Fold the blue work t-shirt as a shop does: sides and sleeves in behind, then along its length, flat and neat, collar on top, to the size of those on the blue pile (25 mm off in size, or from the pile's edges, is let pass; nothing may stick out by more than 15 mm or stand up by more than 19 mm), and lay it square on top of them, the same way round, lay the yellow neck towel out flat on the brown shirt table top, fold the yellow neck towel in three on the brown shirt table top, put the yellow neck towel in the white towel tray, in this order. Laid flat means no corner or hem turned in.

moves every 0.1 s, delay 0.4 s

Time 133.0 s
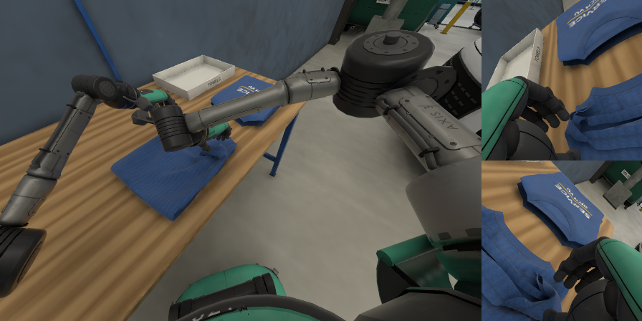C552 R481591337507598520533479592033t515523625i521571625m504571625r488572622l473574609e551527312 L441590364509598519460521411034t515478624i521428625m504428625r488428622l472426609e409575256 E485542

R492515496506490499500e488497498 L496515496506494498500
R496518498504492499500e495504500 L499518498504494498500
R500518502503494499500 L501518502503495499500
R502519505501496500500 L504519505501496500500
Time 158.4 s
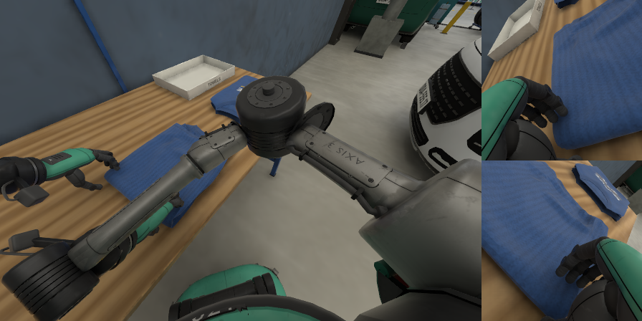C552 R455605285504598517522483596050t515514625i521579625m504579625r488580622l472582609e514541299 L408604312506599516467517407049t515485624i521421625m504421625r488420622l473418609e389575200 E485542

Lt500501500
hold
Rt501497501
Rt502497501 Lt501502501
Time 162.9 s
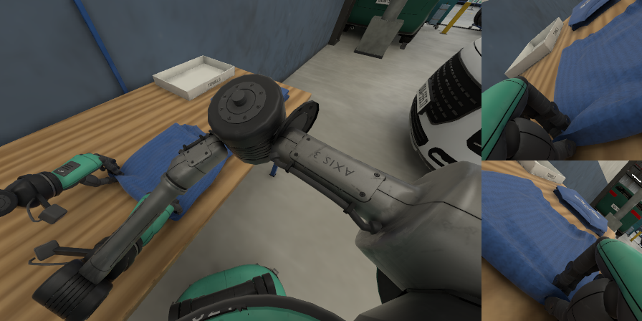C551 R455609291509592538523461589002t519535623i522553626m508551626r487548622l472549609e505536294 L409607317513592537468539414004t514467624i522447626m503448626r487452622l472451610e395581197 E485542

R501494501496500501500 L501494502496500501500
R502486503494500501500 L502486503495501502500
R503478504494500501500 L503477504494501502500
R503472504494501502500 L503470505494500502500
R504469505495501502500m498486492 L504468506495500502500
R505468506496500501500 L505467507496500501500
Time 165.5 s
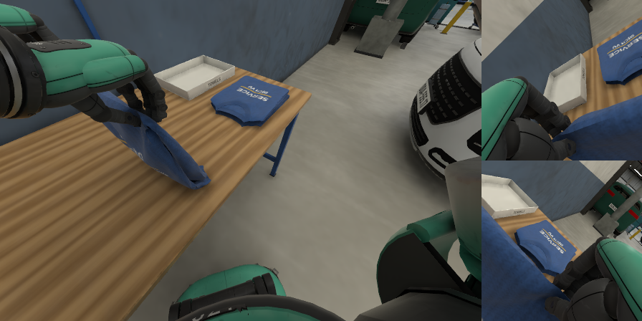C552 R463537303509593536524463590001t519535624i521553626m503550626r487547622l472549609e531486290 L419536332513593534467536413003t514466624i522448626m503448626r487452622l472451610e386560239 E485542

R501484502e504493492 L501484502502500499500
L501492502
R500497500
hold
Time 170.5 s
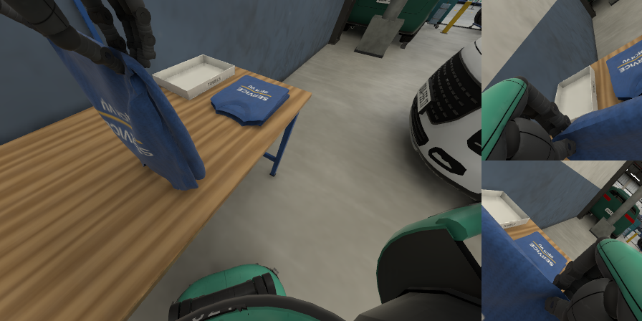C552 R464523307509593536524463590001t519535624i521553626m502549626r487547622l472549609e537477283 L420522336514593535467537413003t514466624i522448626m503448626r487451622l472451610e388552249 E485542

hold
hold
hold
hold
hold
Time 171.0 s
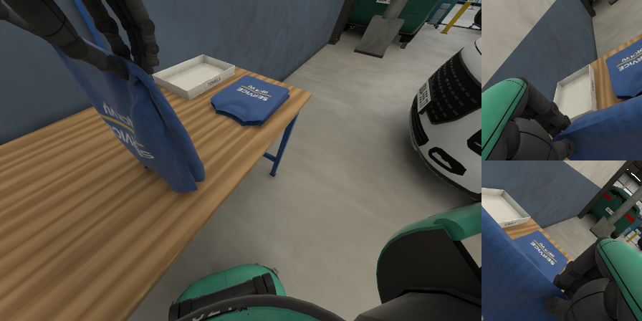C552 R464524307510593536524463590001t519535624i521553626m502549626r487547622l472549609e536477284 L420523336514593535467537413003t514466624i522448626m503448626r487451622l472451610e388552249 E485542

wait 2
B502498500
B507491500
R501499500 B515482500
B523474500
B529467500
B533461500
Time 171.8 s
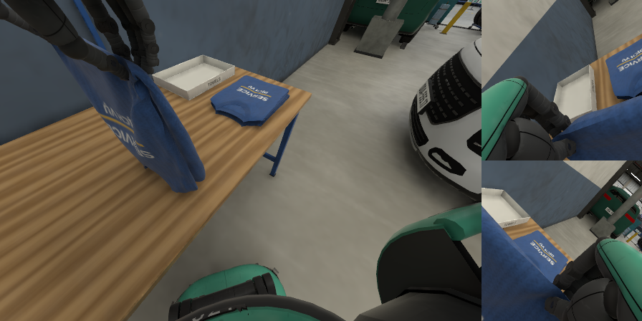C551 R464524307510593536524462589001t519535624i521553626m502549626r487547622l472549609e537477285 L420523336514593535467538414003t514466624i522448626m503448626r487451622l472451610e389552250 E485542

B535458501
B535458501
B533461501
L500499499 B530465500
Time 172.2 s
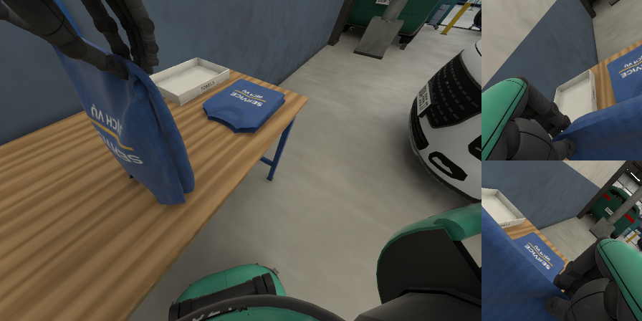C552 R464524307510593536524463590001t519535624i521553626m502549626r487547622l472549609e537477284 L420523336514593535467537413003t514466624i522448626m503448626r487451622l472451610e388552249 E485542

B525471500
B519478500
B511487500
hold
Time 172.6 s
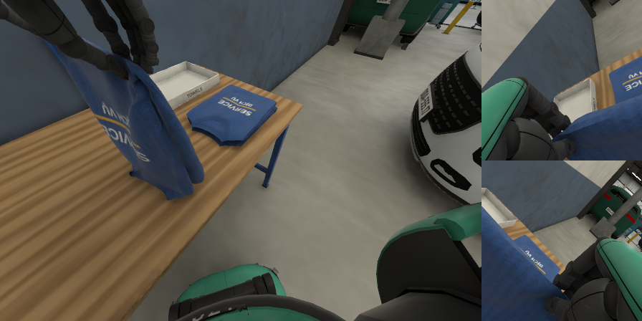C552 R464524307509593536524463590001t519535624i521553626m502549626r487547622l472549609e536477283 L420523336513593535466537413003t514466624i522448626m503448626r487451622l472451610e387552248 E485542

hold
hold
hold
hold
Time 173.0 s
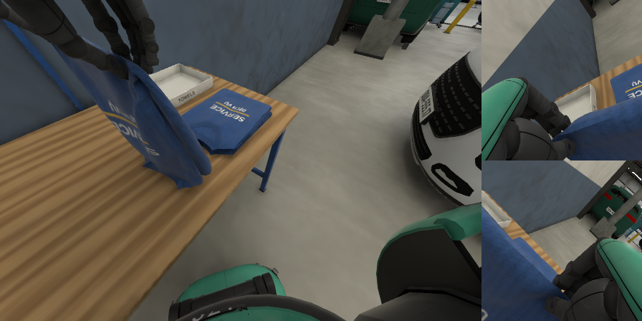C552 R464524307509593536524463590001t519535624i521553626m502549626r487547622l472549609e536477283 L420523336513593534466537413003t514466624i522448626m503448626r487451622l472451610e387552248 E485542

R502500502
hold
hold
hold
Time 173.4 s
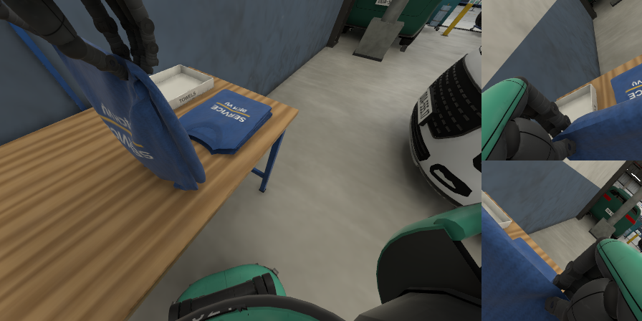C552 R464524307510593536524463590001t519535624i521553626m502549626r487547622l472549609e536477284 L420523336514593535467537413003t514466624i522448626m503448626r487451622l472451610e388552249 E485542

hold
hold
hold
hold
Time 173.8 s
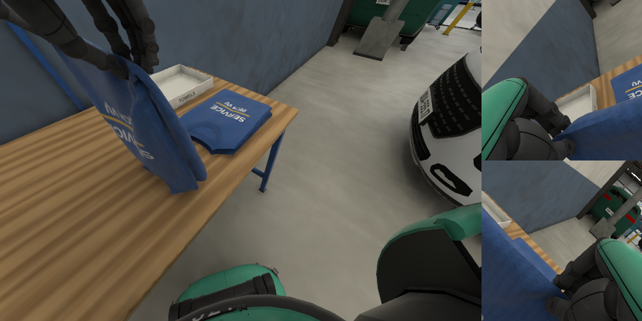C552 R464524307510593536524463590001t519535624i521553626m502549626r487547622l472549609e537477284 L420523336514593535467537413003t514466624i522448626m503448626r487451622l472451610e388552249 E485542

hold
hold
hold
hold
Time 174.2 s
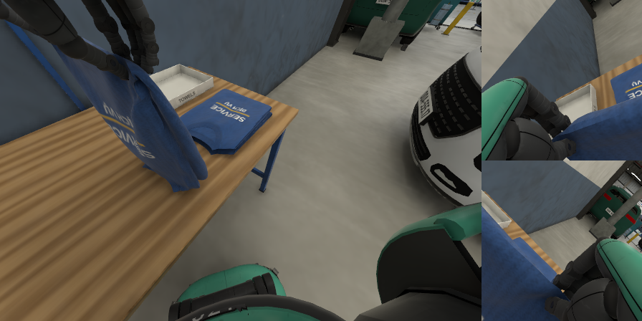C552 R464524307510593536524463590001t519535624i521553626m502549626r487547622l472549609e536477284 L420523336514593535467537413003t514466624i522448626m503448626r487451622l472451610e388552249 E485542

hold
hold
hold
hold
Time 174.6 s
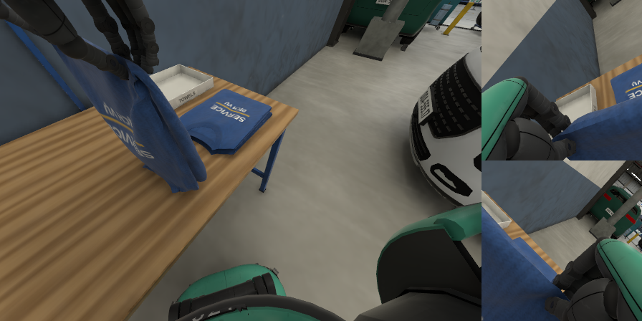C552 R464524307510593536524463590001t519535624i521553626m502549626r487547622l472549609e536477284 L420523336514593535467537413003t514466624i522448626m503448626r487451622l472451610e388552249 E485542

hold
hold
hold
hold
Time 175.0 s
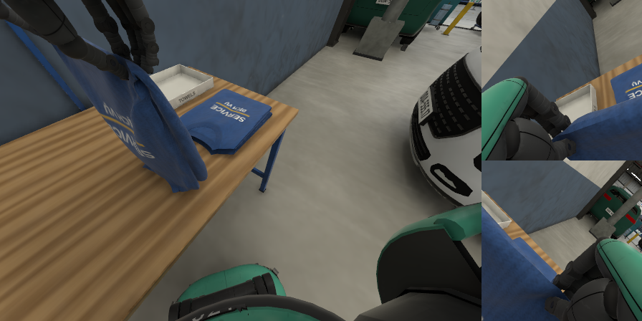C552 R464524307510593536524463590001t519535624i521553626m502549626r487547622l472549609e536477284 L420523336514593535467537413003t514466624i522448626m503448626r487451622l472451610e388552249 E485542

hold
hold
hold
R502501503 L502501503
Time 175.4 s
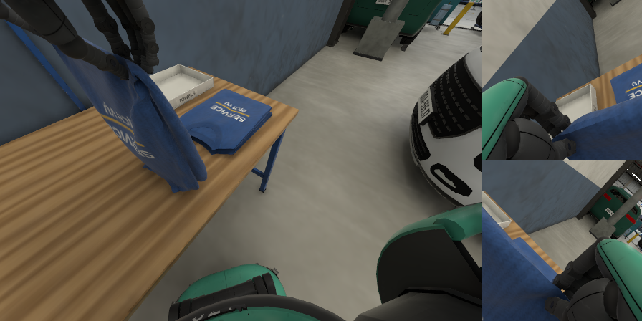C552 R464524307510593536524463590001t519535624i521553626m502549626r487547622l472549609e536477284 L420523336514593535467537413003t514466624i522448626m503448626r487451622l472451610e388552249 E485542

R505503507 L505503507
R508505511499500500500 L508504511499500500500
R509506514 L509506514499500501500
R511507516498500501500 L511508516499500501500
R512509517 L512509518499500501500
R512509518 L512509518499500500500
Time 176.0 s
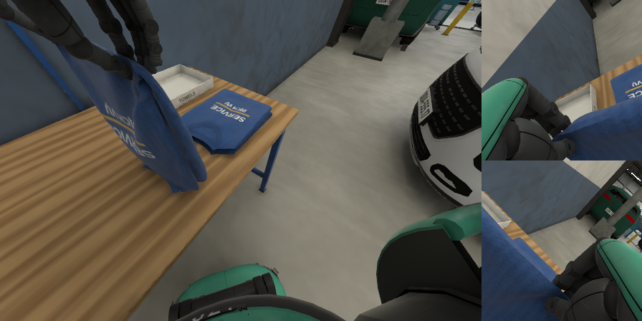C552 R466525309510593536524463590001t519535624i521553626m502549626r487547622l472549609e539478285 L421524338514593535467537413003t514466624i522448626m503448626r487451622l472451610e389552251 E485542

R512510518499500500500 L512509518499500500500
R511510517498501500500 L512510517499500501500
R511511517 L511510517499500501500
R511511517499500501500 L511511516
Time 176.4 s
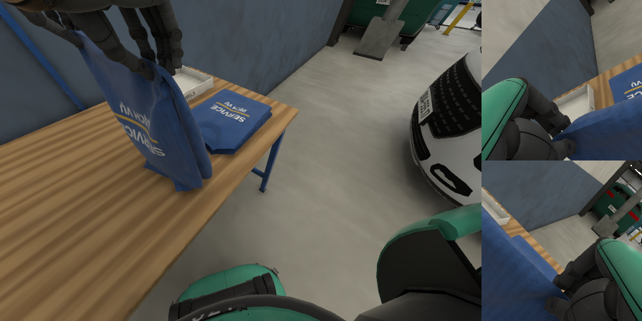C552 R470529316509594534524465590001t519535624i521553626m502549626r487547622l472549609e544480289 L426528345513594533466535413003t514466624i522448626m503448626r487451622l472451610e393552255 E485542

R511511516498500501500 L511512516499500500500
R511512515 L510512515498500501500
R510513515499500500500 L510512515
R510513515499500500500 L510513515499500501500
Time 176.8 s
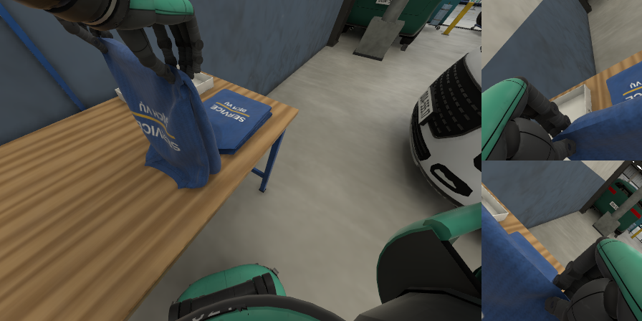C552 R475534324509594532525467591001t519535624i521553626m502549626r487547622l472549609e549482292 L431532353512594531466533412003t514466624i522448626m503448626r487451622l472451610e397553260 E485542

R510513515498500501500 L510513515
R509514514498500501500 L510513514499500500500
R509514514498500501500 L510514514498500501500
R509514514 L510515514498500501500
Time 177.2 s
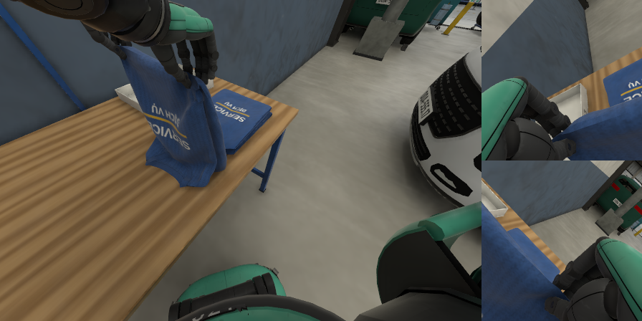C552 R479539330508595530525469592001t519535624i521553626m502549626r487547622l472549609e554485295 L435538359511595529465531411003t514466624i522449626m503448626r487451622l472451610e401553264 E485542

R510515514498500500500 L509515513498500501500
R509516513498500500500 L509516513
R509517513498500501500 L509516513499500501500
R509517513 L509517513498500500500
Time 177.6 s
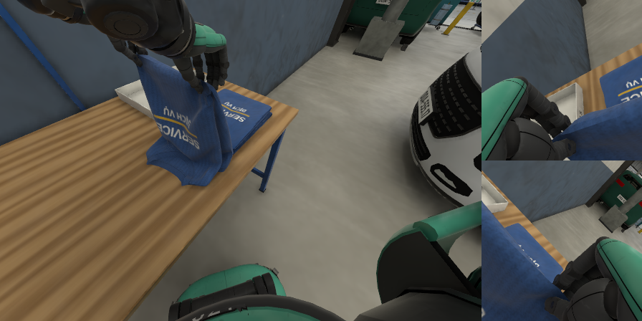C552 R483546337507596527525472593001t519535624i521553626m502549626r487547622l472549609e558489298 L439544366510596526465528411003t514466624i522449626m503448626r487451622l472451610e405553267 E485542

R509517513499500501500 L509518512498500500500
R508518512498500501500 L508518512499500501500
R507518512 L508519512499500501500
R507517511498501500500m503486492 L507517511499500501500
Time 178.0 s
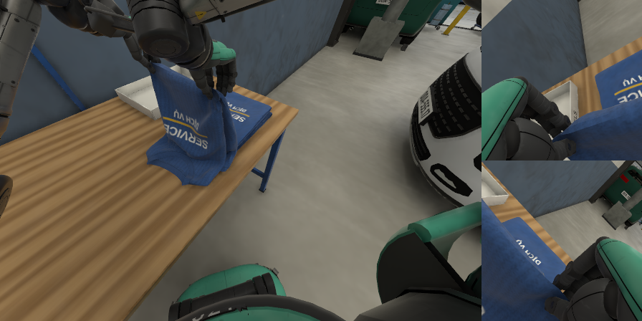C552 R487553342507597524525475593001t519535624i521553626m502549626r487547622l472549609e561493301 L443551372509597524464525410003t514466624i522449626m503448626r487451622l472451610e410554270 E485542

R506515510 L507515509499500501500
R505512507499500500500e502502501 L505512506
R504509504 L504509504499500500500
R502504502 L501504502
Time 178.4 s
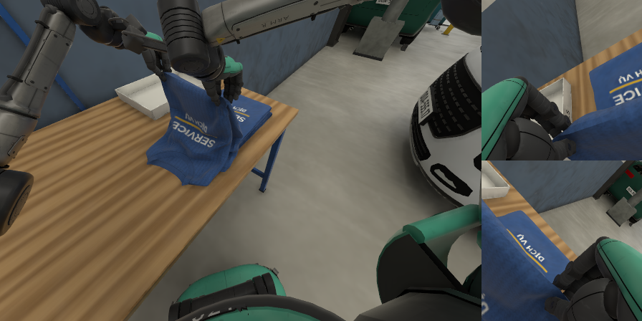C552 R490561348506597522525477594001t519535624i521553626m502549626r487547622l472549609e564497303 L447559377509597521464523409003t514466624i522449626m503448626r487451622l472451610e414554272 E485542

hold
hold
hold
hold
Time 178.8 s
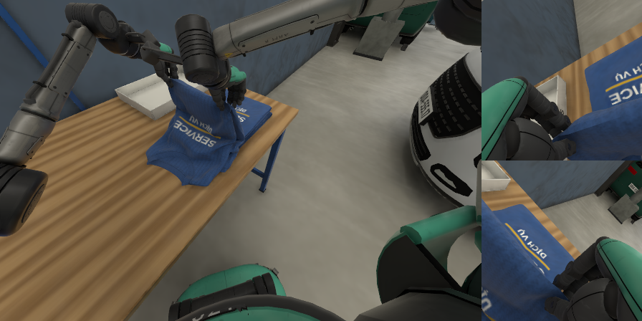C552 R492566350506598520526479594001t519535624i521553626m503549626r487547622l472549609e564498303 L448565380508598520464521409003t514466624i522449626m503448626r487451622l472451610e416555274 E485542

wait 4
R500499499 L500500499
B501499500
R499499498 L499499498 B501498500
R498500497 L498499498 B502498500
R498500496 L498500497 B503497500
R497500496 L497499495 B503496500
R497500496 L497500495 B503496500
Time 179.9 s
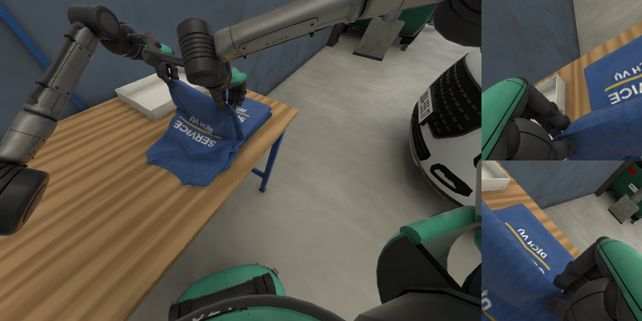C552 R492566350506598521526479594001t519535624i521553626m503549626r487547622l472549609e564498304 L448565380508598520464521409003t514466624i522449626m503448626r487451622l472451610e416555274 E485542

R497499494 L497500494 B504496500
R496499493 L496499493 B505495500
R495500493 L495500494 B506494500
R495500493499500501500 L495500493 B506493500
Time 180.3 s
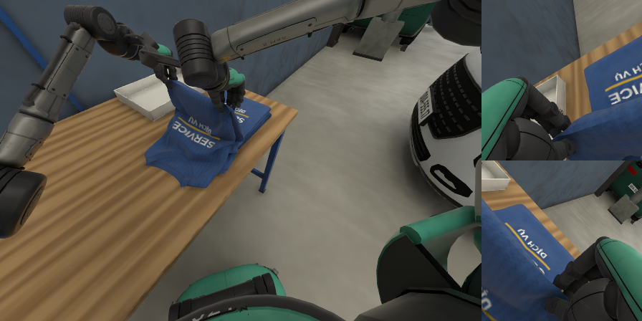C552 R491566349506598521526479594001t519535624i521553626m503549626r487547622l472549609e563498303 L447565378508598520464521409003t514466624i522449626m503448626r487451622l472451610e415556272 E485542

R495500492 L495499492 B506492500
R495500490 L494499491 B507492500
R494499489 L494499490 B507492499
R493499490 L493500490 B508491499
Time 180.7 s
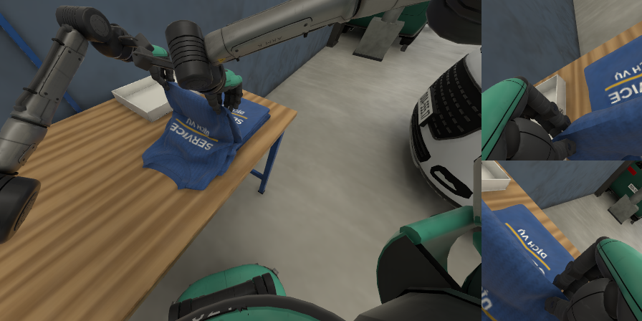C552 R489566346506598521526479594001t519535624i521553626m503549626r487547622l472549609e562498304 L445565375508598520464521409003t514466624i522449626m503448626r487451622l472451610e412558271 E485542

R493500490 L493500490 B508490500
R493500489 L493500489 B509490500
R493500489 L492500488 B509490500
R492499488 L492499488 B509489500
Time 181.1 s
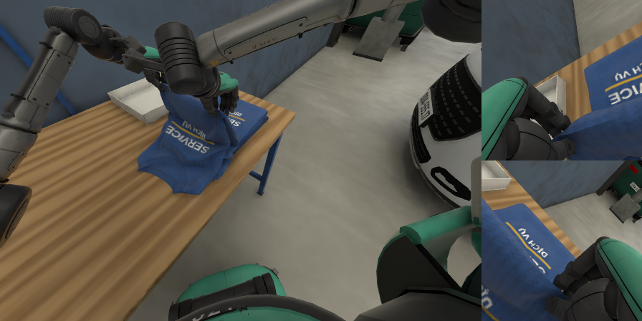C552 R487566342505598520526479594001t519535624i521553626m503549626r487547622l472549609e559497304 L443564371508598520464521409003t514466624i522449626m503448626r487451622l472451610e409559268 E485542

R491500487 L491500488 B509488500
R491500487 L492499487 B510488500
R492500486 L492499486 B511488500
R491500486 L491500487 B511488500
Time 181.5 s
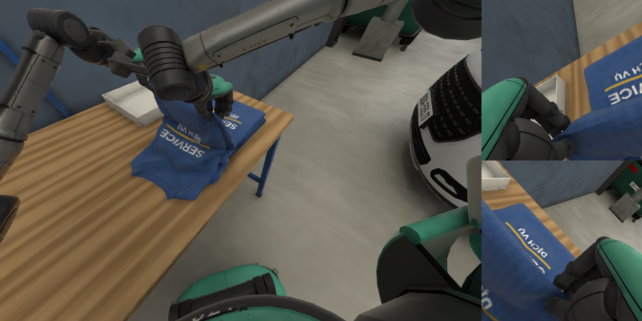C552 R483566337505598520526479594001t519535624i521553626m503549626r487547622l472549609e556497304 L439564367508598520464521409003t514466624i522449626m503448626r487451622l472451610e405561264 E485542

R490500486 L490500487 B511488500
R491499486 L490500485499500500500 B511487500
R491499486 L490499485e488500487 B511487500
R491499485 L490499486 B511487500
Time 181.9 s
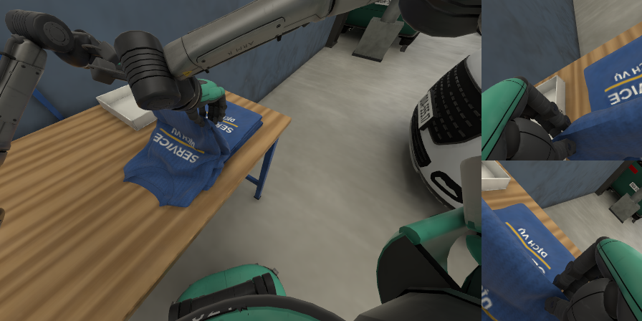C552 R479566332505598520526479594001t519535624i521553626m503549626r487547622l472549609e551496304 L436564361508598520464522409003t514466624i522449626m503448626r487451622l472451610e401563260 E485542

R490500485 L490500486 B511487499
R490500485 L490500485 B511487499
R490500485 L490500485 B512487500
R490499485 L490499485 B512486500
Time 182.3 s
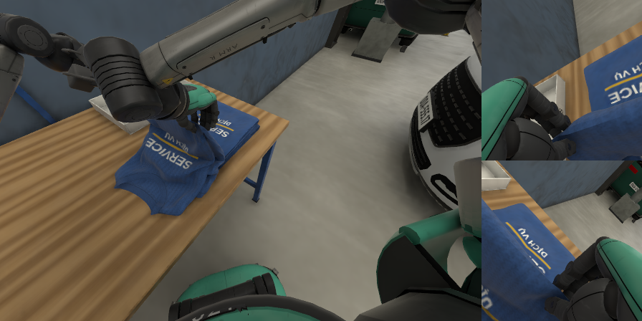C552 R475566326505598520526479594001t519535624i521553626m503549626r487547622l472549609e546496303 L431564355508598520464521409003t514466624i522449626m503448626r487451622l472451610e397564254 E485542

R490500486 L490499485 B512486500
R491500486 L490499486 B511487500
R490499485 L490499485 B511487500
R490500485500500499500 L490500485 B511487500
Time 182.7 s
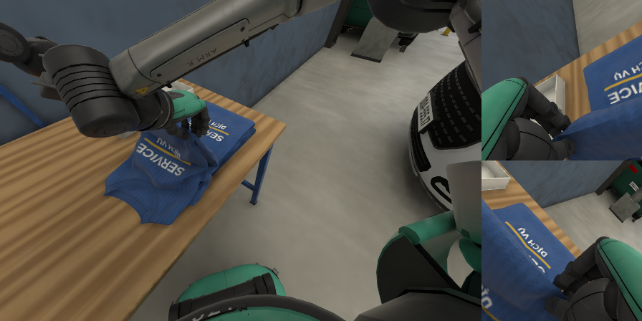C552 R471566319505598520526479594001t519535624i521553626m503549626r487547622l472549609e541496302 L427564349508598520464521409003t514466624i522449626m503448626r487451622l472451610e393564248 E485542

R491500485 L491500486 B511487500
R491500486 L491500487 B511487500
R491499486 L491500486 B511487500
R491500487 L491499486 B511488500
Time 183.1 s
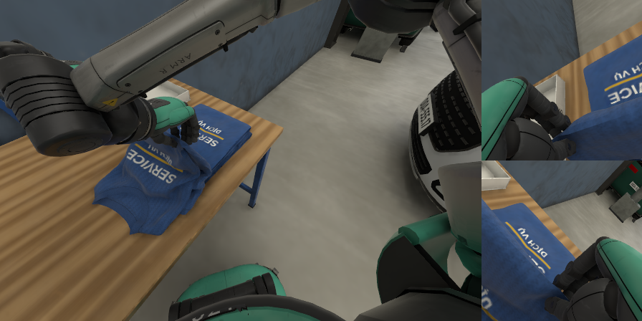C552 R467566313505598520526479594001t519535624i521553626m503549626r487547622l472549609e535496300 L423564342508598520464521409003t514466624i522449626m503448626r487451622l472451610e389565242 E485542

R491500487 L491499487 B510489499
R491499487 L491499487 B510489499
R492499487 L491500487 B509489500
R493500488 L492500488 B509489500
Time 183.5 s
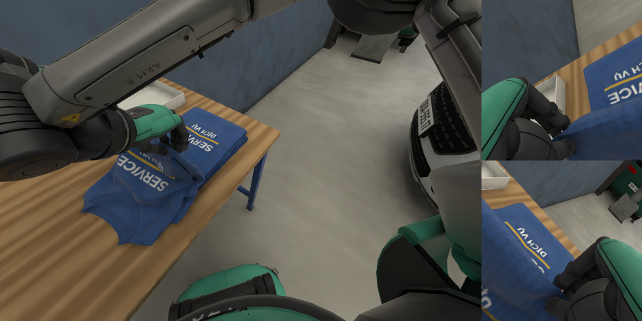C552 R463566307506598520526479594001t519535624i521553626m503549626r487547622l472549609e530496298 L419565336508598520464521409003t514466624i522449626m503448626r487451622l472451610e386564235 E485542

R493500489 L493500489 B509489500
R493500489 L493499489 B509490500
R493500490 L493500490 B508491500
R493499490 L492499490 B508491500
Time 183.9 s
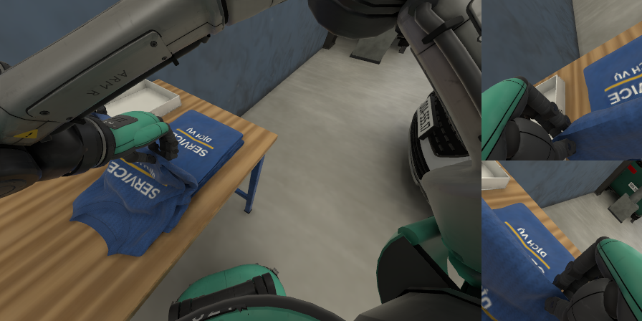C552 R459566302506598520526479594001t519535624i521553626m503549626r487547622l472549609e525496296 L415565331508598520464521409003t514466624i522449626m503448626r487451622l472451610e384564229 E485542

R494499490 L493499490 B507492500
R495500491 L495499491 B506492500
R495500492 L495500492 B506493500
R495499492 L495500493 B506493500
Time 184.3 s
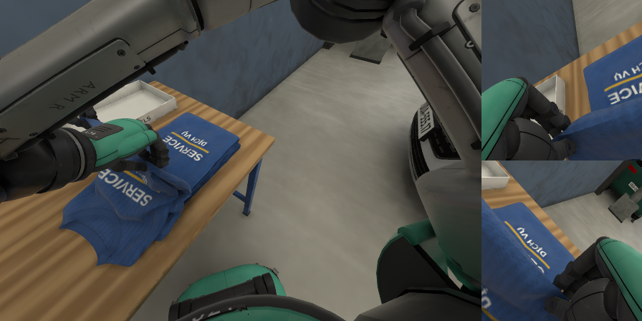C552 R456566297506598520526479594001t519535624i521553626m503549626r487547622l472549609e521497294 L412565327508598519464521409003t514466624i522449626m503448626r487451622l472451610e382562224 E485542

R495499493 L496500494 B505494500
R496500494 L496500494 B505495500
R497500495 L497499494 B504496500
R497500495 L497499495 B503496500
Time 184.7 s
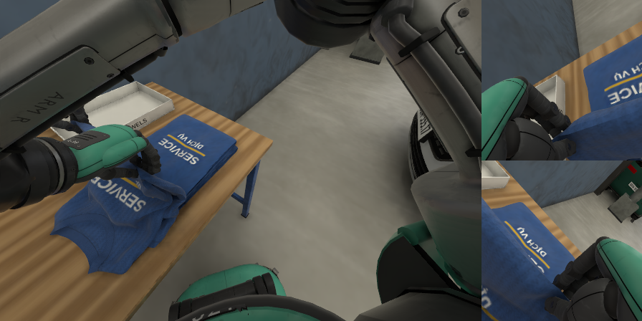C552 R453566294506598520526479594001t519535624i521553626m503549626r487547622l472549609e518497292 L409564323507598520464521409003t514466624i522449626m503448626r487451622l472451610e381561220 E485542

R498499496 L497500496 B503497500
R499499497 L498499497 B503497500
R499500498
L499500499
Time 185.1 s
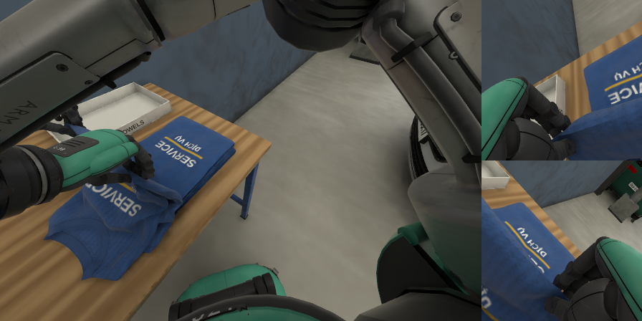C552 R452566292506598520526479594001t519535624i521553626m503549626r487547622l472549609e516498291 L408564321508598519464521409003t514466624i522449626m503448626r487451622l472451610e380561217 E485542

B500500500
hold
hold
hold
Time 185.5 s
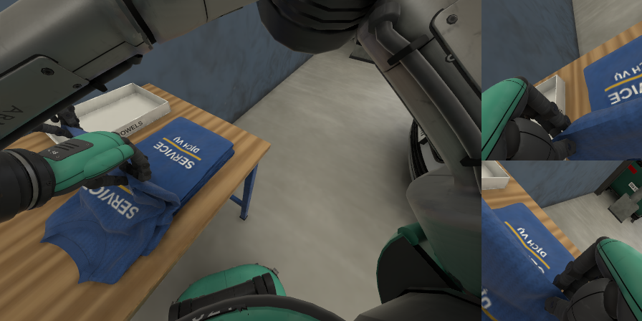C552 R451566290506598520526479594001t519535624i521553626m503549626r487547622l472549609e515498290 L407564320508598519464521409003t514466624i522449626m503448626r487451622l472451610e380560215 E485542

hold
hold
hold
hold
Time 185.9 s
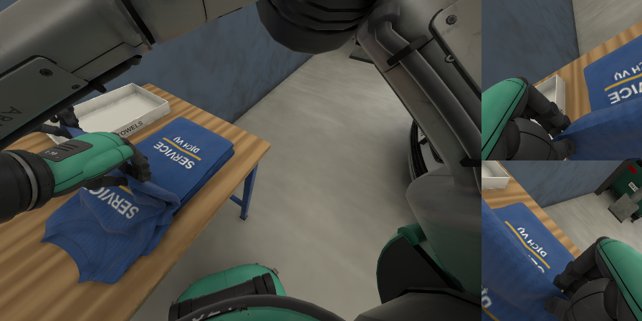C552 R451566290506598520526479594001t519535624i521553626m503549626r487547622l472549609e515498290 L407564320508598519464521409003t514466624i522449626m503448626r487451622l472451610e380560215 E485542

hold
R502501503 L502501503
R505503507499500500500e506507509 L505503507499500501500
R508505511498500501500e511515517 L508505511498500501500
R510507515497500501500e513518519 L510506515498500501500
R511508518497500501500e516518519 L511508517497500501500
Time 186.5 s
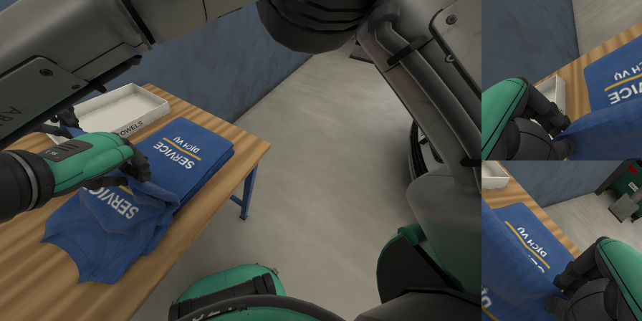C552 R451566291506598520526479594001t519535624i521553626m503549626r487547622l472549609e515498291 L407564320508598519464521409003t514466624i522449626m503448626r487451622l472451610e380560216 E485542

R512508519497500501500e517516517 L512509518497500501500
R513509519497500501500e520513516 L514509518498500501500i496527486
R513509519497500501500e518504510 L514509519498500501500
R513509519e517495505 L513510519497500501500
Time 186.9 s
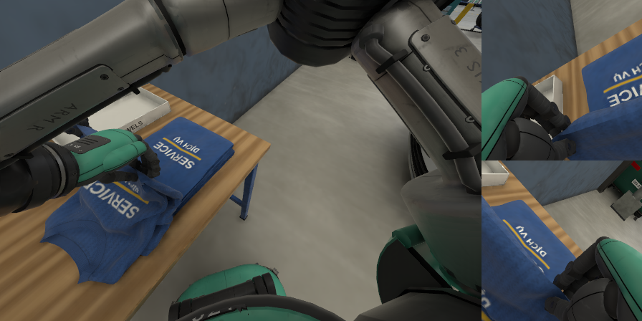C552 R454569296505598517526482595001t519535624i521553626m503549626r487547622l472549609e521504298 L410567325506598517464518409003t514466624i522449626m503448626r487451622l472451610e382563224 E485542

R513509519498500501500e517496505 L513510519497500501500m502515492
R513509519497500501500e519500507 L513509519498499502500
R512509519496500501500 L513508519498499502500
R513510519497500501500 L513510518497500501500
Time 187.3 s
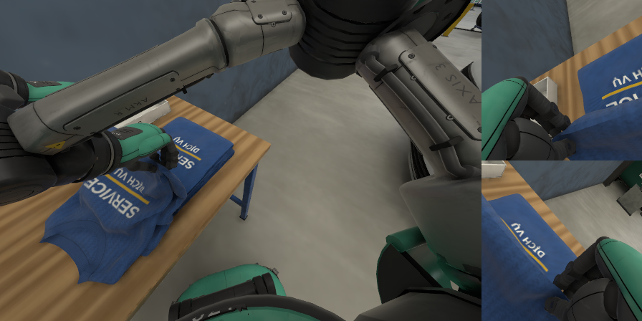C552 R460573304503599513526487596001t519535624i521553626m503549626r487547622l472549609e529506303 L416571333505599512463514408003t514467624i522449626m503448626r487452622l472451610e386565234 E485542

R513509519497500501500 L513509519497500501500
R513510519497500501500 L513510518497500501500
R512510519497500501500 L513510518498500501500
R512509519497500501500 L513509519498500501500
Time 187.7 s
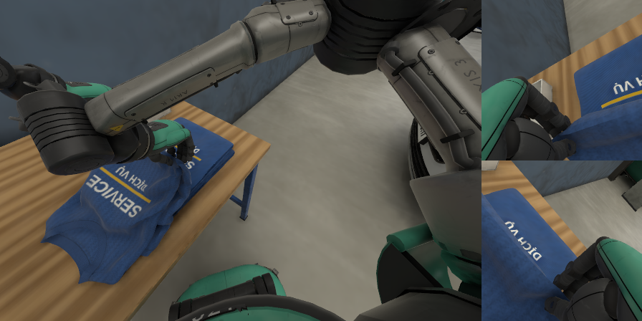C551 R465577312502600508526491596001t519535624i521553626m503549626r487547622l472549609e537508306 L421576341503600508464509407003t514467624i522449626m504449626r487452622l472451610e391566243 E485542

R513509519497500501500 L513509519497500502500
R513510519496500501500 L513509519497500502500
R513510519496500501500 L513510519497500502500
R512510519497500501500 L513510519496500502500
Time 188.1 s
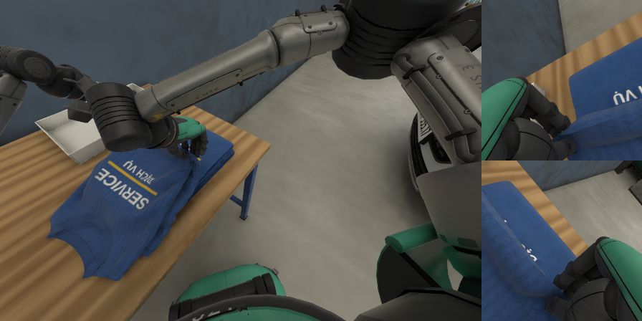C552 R470582320501600504526496596001t519535624i521553626m503549626r487547622l472549609e545510308 L426580349502600504464504407003t514467624i522449626m504449626r487452622l472451610e397566252 E485542

R512510519497500501500e516510503 L513510519496500501500
R513510519496500501500e517512503 L513510518497500501500
R513510520496500501500e516510502 L512510518497499502500
R512510519496500501500e514510502 L512511519497499502500
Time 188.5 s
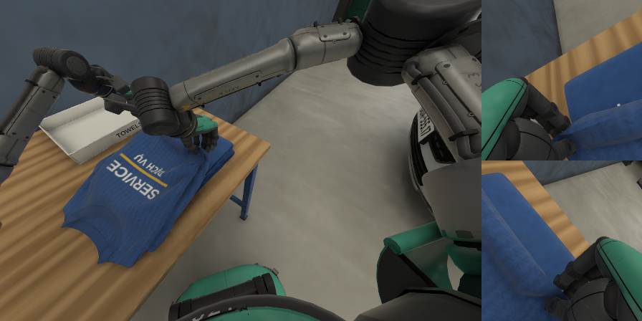C552 R476586328499600498526502597001t519535624i521553626m503549626r487547622l472549609e552513310 L432585357499600498464498407003t514467624i522449626m504449626r487452622l472451610e404564261 E485542

R512509519497501501500e513507501 L513509519497500502500
R512510517497500501500 L512510517497500502500
R510507516497500501500 L510506516498500501500
R508507511497500501500 L508506511498500501500
